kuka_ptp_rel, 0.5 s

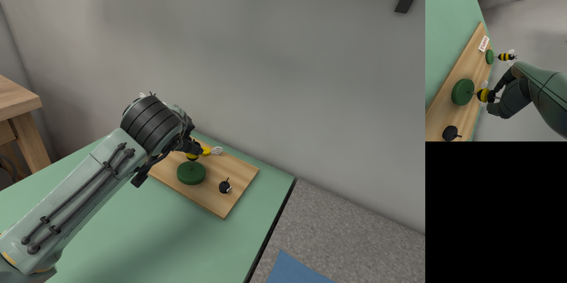R joints 10 27 96 33 -76 -94, 778 -22 125, 70 -22 -68, 29 96 0, 20, tips 20 28 148, 20 81 150, 8 53 86, -13 48 77. Torso joints 644. Base. Camera 403 -323 495, 68 43 -60, 60 -79 11

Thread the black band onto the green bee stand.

PTP_REL {A1 0.01, A2 -0.54, A3 -0.36, A4 0.14, A5 0.76, A6 -0.52}
GRIP(16.4)
